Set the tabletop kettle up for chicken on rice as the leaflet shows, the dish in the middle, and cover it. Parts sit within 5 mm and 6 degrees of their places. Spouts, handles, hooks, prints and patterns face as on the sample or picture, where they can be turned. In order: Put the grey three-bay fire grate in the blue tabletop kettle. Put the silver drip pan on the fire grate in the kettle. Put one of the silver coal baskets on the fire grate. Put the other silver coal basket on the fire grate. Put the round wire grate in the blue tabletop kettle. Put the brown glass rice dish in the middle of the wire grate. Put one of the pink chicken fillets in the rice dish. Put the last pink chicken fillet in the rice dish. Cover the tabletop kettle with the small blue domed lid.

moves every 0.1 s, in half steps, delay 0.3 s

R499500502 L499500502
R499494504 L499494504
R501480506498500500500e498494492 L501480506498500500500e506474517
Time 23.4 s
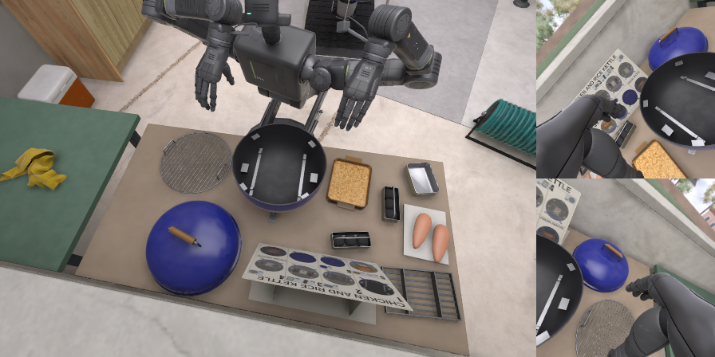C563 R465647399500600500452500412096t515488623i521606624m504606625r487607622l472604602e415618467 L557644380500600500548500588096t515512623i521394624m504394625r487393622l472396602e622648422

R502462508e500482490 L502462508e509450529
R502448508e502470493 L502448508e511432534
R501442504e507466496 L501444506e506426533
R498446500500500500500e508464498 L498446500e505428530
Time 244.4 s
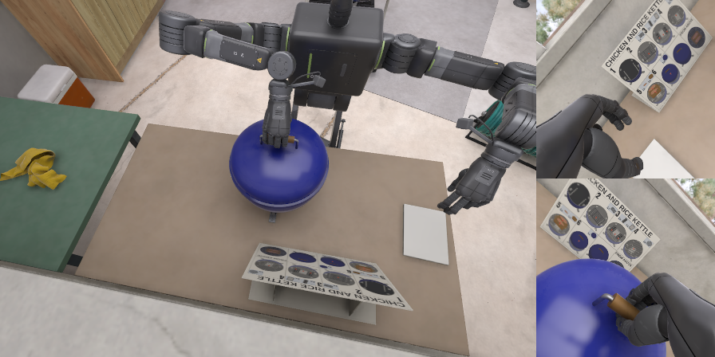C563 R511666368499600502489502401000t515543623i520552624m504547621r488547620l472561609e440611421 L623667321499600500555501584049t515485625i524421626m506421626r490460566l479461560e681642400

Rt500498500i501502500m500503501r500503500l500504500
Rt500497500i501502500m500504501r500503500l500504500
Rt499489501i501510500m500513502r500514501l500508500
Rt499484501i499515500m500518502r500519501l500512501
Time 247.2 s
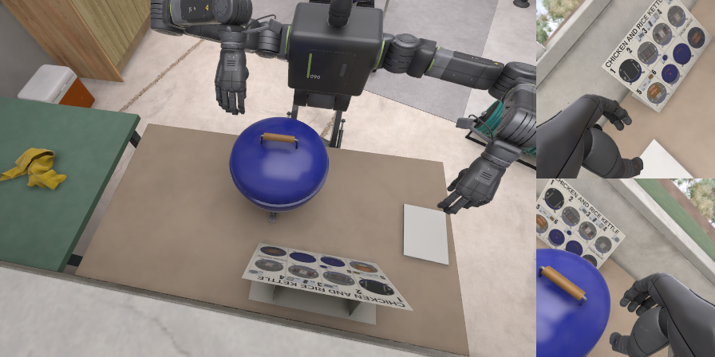C563 R480636382500600501489501401040t515520624i521574625m504574625r488574622l472577609e425617450 L623667321499600500555501584049t515485625i524421626m506421626r490460566l479461560e681643400

hold
hold
R500502500
hold
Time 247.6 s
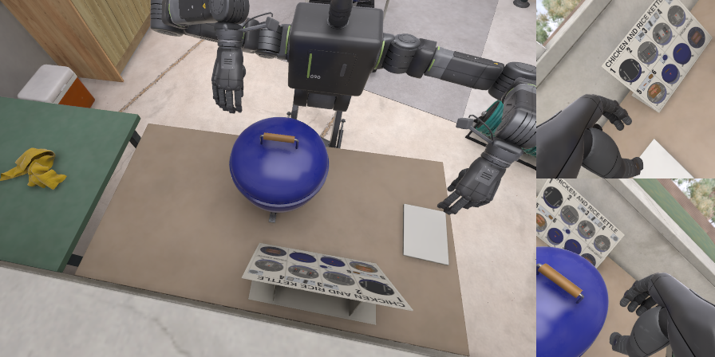C563 R480636382499600502489502401040t515520624i521574625m504574625r488574622l472577609e425617450 L623667321499600500555501584049t515485625i524421626m506421626r490460566l479461560e681643400

hold
hold
hold
hold
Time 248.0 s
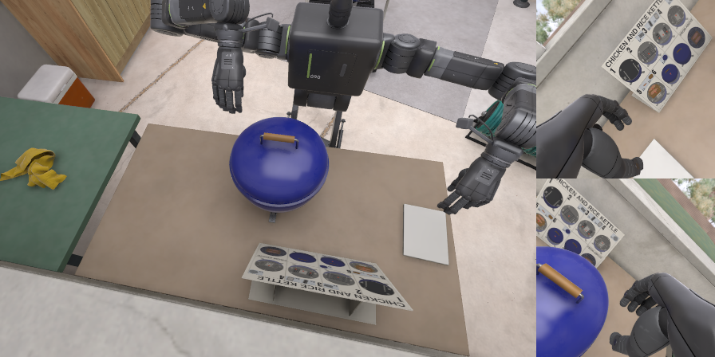C563 R480636382499600502489502401040t515520624i521574625m504574625r488574622l472577609e425617450 L623667321499600500555501584049t515485625i524421626m506421626r490460566l479461560e681643400

hold
hold
hold
hold
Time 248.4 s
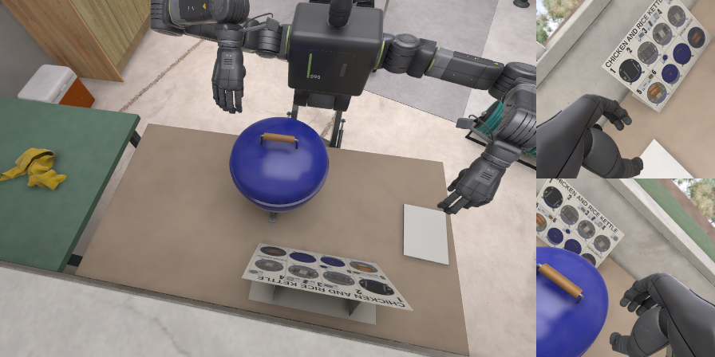C563 R480636382499600502489502401040t515520624i521574625m504574625r488574622l472577609e425617450 L623667321499600500555501584049t515485625i524421626m506421626r490460566l479461560e681643400

done
